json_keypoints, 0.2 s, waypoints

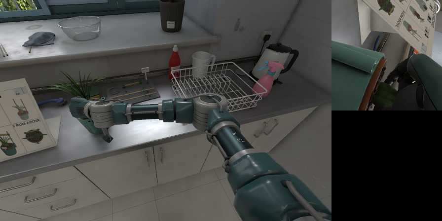R 644 185 150, 90 -2 -43, 2 100 -1, 21, tips 15 22 124, 15 70 125, 7 45 63, -10 42 56, -22 42 51. Base. Head -15 46. Camera 132 -22 580, 67 -18 -72, -26 -97 0
{"arm": {"points": [535.4, 187.3, 201.4, 643.6, 164.3, 150.6, 644.4, 204.9, 150.2], "thumb": [15.2, 22.2, 124.1], "index": [15.0, 70.3, 125.0], "middle": [6.6, 45.2, 62.9], "ring": [-9.7, 42.2, 56.0], "little": [-22.1, 42.1, 50.5]}, "base": [0.0, 0.0, 0.000], "head": [-0.260, 0.806]}

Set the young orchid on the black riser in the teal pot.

{"arm": {"points": [535.8, 187.0, 201.8, 643.9, 161.6, 151.0, 644.8, 207.0, 150.5], "thumb": [14.9, 18.4, 124.3], "index": [15.0, 73.9, 125.3], "middle": [6.6, 44.4, 62.5], "ring": [-9.9, 41.7, 56.7], "little": [-21.8, 42.1, 50.4]}, "base": [0.0, 0.2, 0.000]}
